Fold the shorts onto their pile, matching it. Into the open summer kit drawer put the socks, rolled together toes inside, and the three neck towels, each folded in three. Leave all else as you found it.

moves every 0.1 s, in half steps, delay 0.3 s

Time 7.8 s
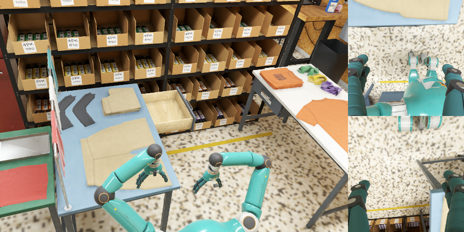C541 R579836495499600501403499475126t500425646i512574647m488574647e650798511 L503816484500600501597499525126t500575645i512426647m488426647e450794445

B501489510
B501486512
B502484514
B502481517
B503479519
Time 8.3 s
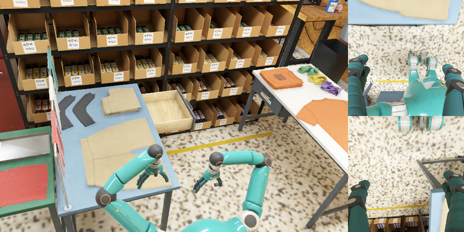C541 R581836497499600500404500472126t500425646i512574647m488574647e651798515 L505817483501600501596499528126t500575645i512426647m488426647e453794443

B503477521
B503475522
B503473524
B504472526
B504470528
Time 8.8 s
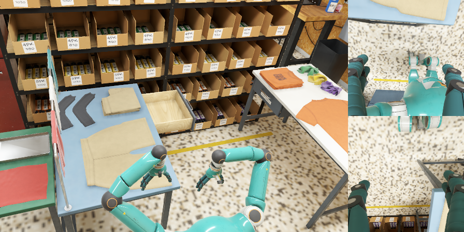C541 R585836502499600500406499465126t500425646i512574647m488574647e654798525 L510817482501600501594499535126t500575645i512426647m488426647e462794438

B504468530
B504466531
B504465532
B505464533
B505463534
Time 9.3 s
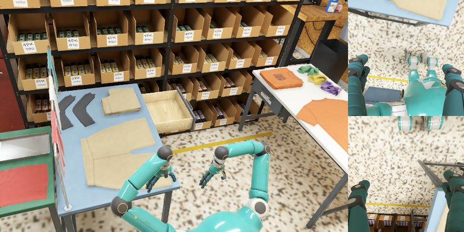C541 R590836509499600500411499455126t500425646i512574647m488574647e655798539 L518816482500600501589499545126t500575645i512426647m488426647e474794433

B505461535
B505461535
B505461536
B506460536
B506460537
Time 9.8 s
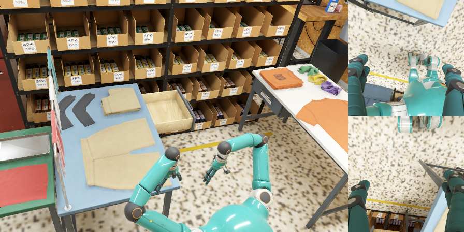C541 R595836518499600500417499444126t500425646i512574647m488574647e656798557 L527816482500600501583499556126t500575645i512426647m488426647e489794428

B505460537
B505460536
B505460536
B505460536
B505461536
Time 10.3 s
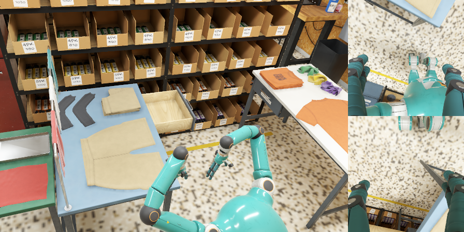C541 R598836528499600500426499433126t500425646i512574647m488574647e654798575 L536816483500600501574499567126t500575645i512426647m488426647e507794425

B506462535
B505463534
B505463533
B504465532
B504466531
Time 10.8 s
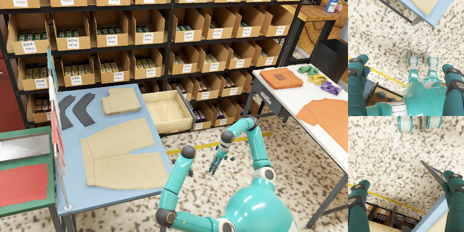C541 R600836539499600500435499424126t500425646i512574647m488574647e649798593 L545817486500600501565499576126t500575645i512426647m488426647e523794424

B504468529
B504469528
B504471526
B504473524
B503475523
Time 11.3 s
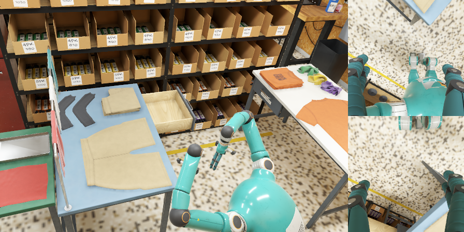C541 R601836549499600500444499417126t500425646i512574647m488574647e644798607 L552816490500600501556499583126t500575645i512426647m488426647e538794425

B502477521
B502480519
B502482516
B502484514
B502486513
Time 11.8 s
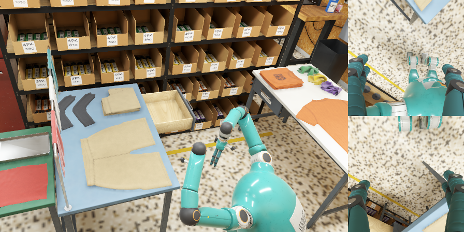C541 R601836555499600500451499413126t500425646i512574647m488574647e638798617 L557816492500600501548499587126t500575645i512426647m488426647e548794427

B501489511
B501492508
B501494505
hold
B500498501
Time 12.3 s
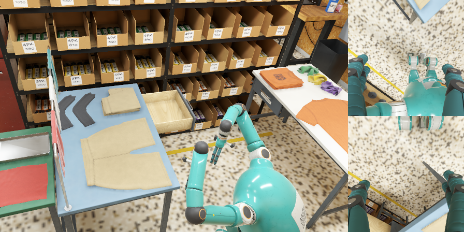C541 R601836559499600500455499410126t500425646i512574647m488574647e635798622 L560816494500600501544499590126t500575645i512426647m488426647e554794428

B500498502
B501496504
B502493506
B503490508
B504487510
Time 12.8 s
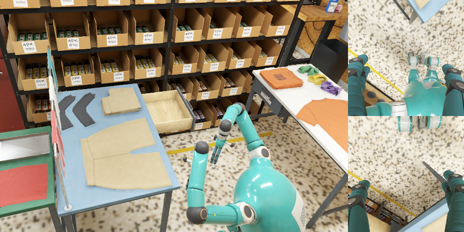C541 R601836559499600500456499410126t500425646i512574647m488574647e634798624 L560816494500600501544499590126t500575645i512426647m488426647e555794429

B504485512
B505483515
B505481517
B506479518
B507476520
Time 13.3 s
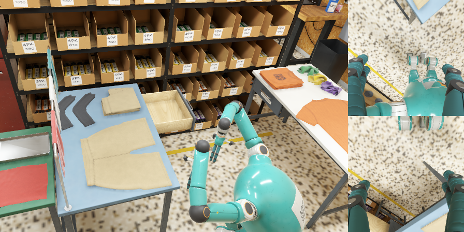C541 R599836564499600500460499408126t500425646i512574647m488574647e630798629 L561816497500600501540499592126t500575645i512426647m488426647e559794431

B508474522
B508472524
B508471525
B509469526
B510467528
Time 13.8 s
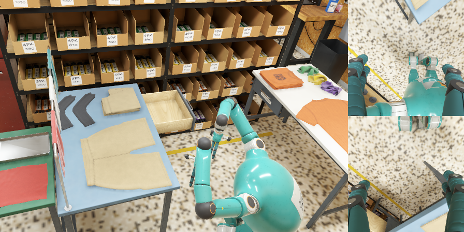C541 R596836572499600500467499405126t500425646i512574647m488574647e622798639 L563817502500600501533499595126t500575645i512426647m488426647e566794437

B511466529
B511465530
B511463531
B511462532
B511462533
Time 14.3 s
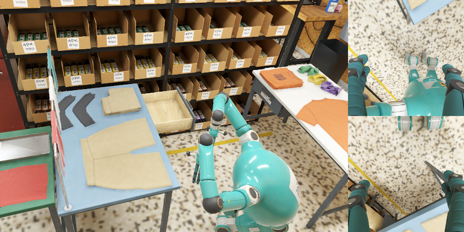C541 R591836582499600500478499403126t500425646i512574647m488574647e610798652 L566817510500600501522499597126t500575645i512426647m488426647e576794445

B512461533
B512460533
B512460534
B512460534
B512460534
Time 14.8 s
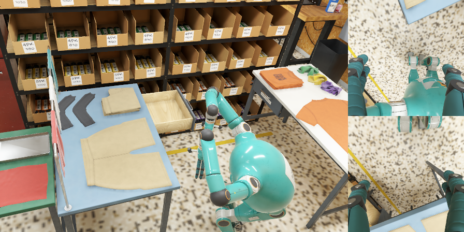C541 R584836594499600500490500401126t500425646i512574647m488574647e594798665 L568817518500600501510499599126t500575645i512426647m488426647e585794455

B512460534
B512461534
B512461533
B512462532
B511463532
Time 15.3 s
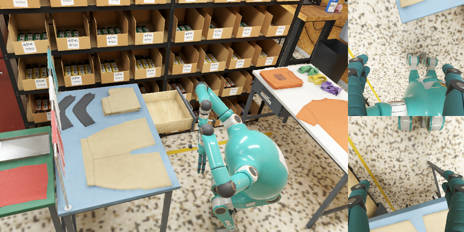C541 R575836605499600499503499400126t500425646i512574647m488574647e575798677 L569816528500600501497499600126t500575645i512426647m488426647e594794467

B511464531
B511465530
B510466529
B509467528
B509469526
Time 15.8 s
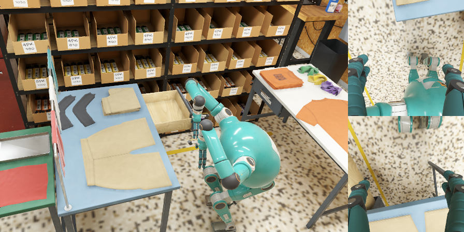C541 R566836612499600499513499401126t500425646i512574647m488574647e561798684 L568816535499600501487499599126t500575645i512426647m488426647e600794477

B509471525
B508473523
B507475521
B507477520
B506478518
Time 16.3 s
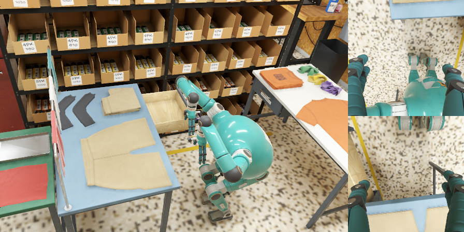C541 R556836619500600499524499403126t500425646i512574647m488574647e542798690 L567817543500600501476499597126t500575645i512426647m488426647e605794490

B506481516
B505483514
B504486512
B503488510
B502491508
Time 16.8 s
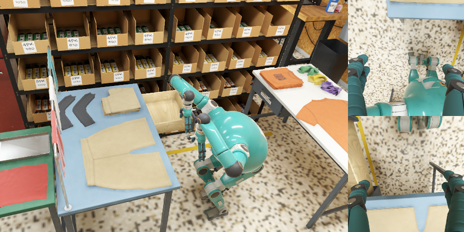C541 R550836623500600499530499405126t500425646i512574647m488574647e531798693 L566816548499600500470499595126t500575645i512426647m488426647e607794497

B502494505
B501496503
hold
hold
hold
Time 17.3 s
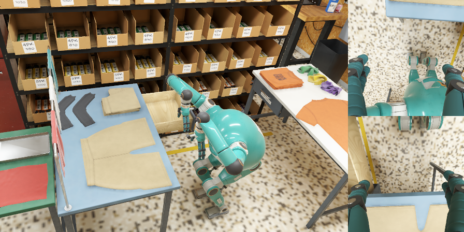C541 R548836625500600499533499405126t500425646i512574647m488574647e527798694 L565816550499600500467499594126t500575645i512426647m488426647e608794500

hold
hold
hold
R500496500 L500496500
R500490500e494502493 L502490499e501490502
R502480499e489500490 L502480501e502480501
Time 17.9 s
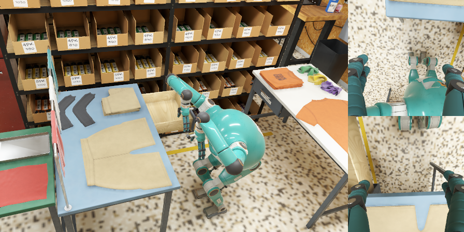C541 R548836625500600499533499406126t500425646i512574647m488574647e527798694 L565816550499600500467499594126t500575645i512426647m488426647e608794500

R502470499e491490490 L501470502e505470503
R502462501e495482491 L500462500e505462505
R500456500e498476492 L500454500e505458505
R500448500501500502500e499470490 L500448500e504454507
R500450500e500468492 L500450500e504456507
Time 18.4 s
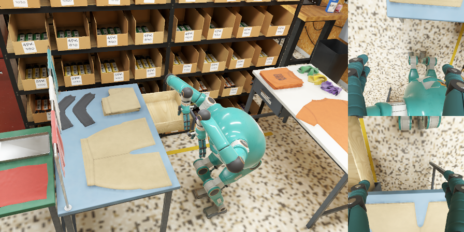C541 R548829625500600499533499406126t500425646i512574647m488574647e525796692 L566810550499600500467499594126t500575645i512426647m488426647e609788501

R500456500e501468496 L502456499499500502500e507458504
R500460500e501468498 L502460499e505460503
R500456500e503466497 L500456500e505456505
R500458500e503466497 L500456500e505456505
R500458500498500501500e504466499 L501458502e505458505
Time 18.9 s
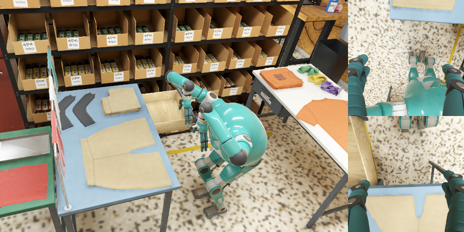C541 R548817625499600499533500406126t500425646i512574647m488574647e525789690 L566798550498600500467500594126t500575645i512426647m488426647e610778502

R500460500e504466499 L500460500e503460503
R500456500e503462497 L500456500e505456505
R500454500e505458497 L500454500e505454505
R502454499e506458498 L500454500e505454505
R502454499e508456498 L502454499e507454504
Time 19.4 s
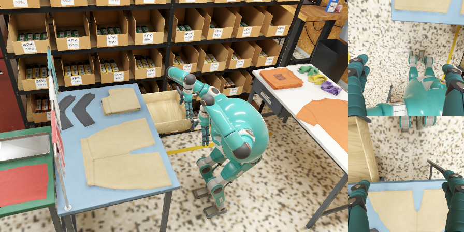C541 R548804625499600499533499406126t500425646i512574647m488574647e526778690 L566785550498600500467499594126t500575645i512426647m488426647e612764504

R500454500501500502500e508456500 L502454501e507454504
R500454500e509456502 L502454501e507454504
R502452499e511456501 L500452500e508452506
R502454499e511456503 L500454500501500502500e508454506
R501456502e514458505 L502456501e508456506
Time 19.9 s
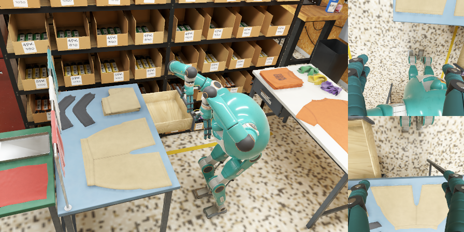C541 R549792625498600499533500406126t500425646i512574647m488574647e528766689 L566772550498600500467499594126t500575645i512426647m488426647e613752505

R501460502e514460507 L502460499e508460506
R500464500e514464505 L500464500e506464507
R500468500e514466505 L500468500498500501500e506466507
R500466500e516466504 L500466500e508462508
R500466500e520466505 L500466500500500500500e509464510
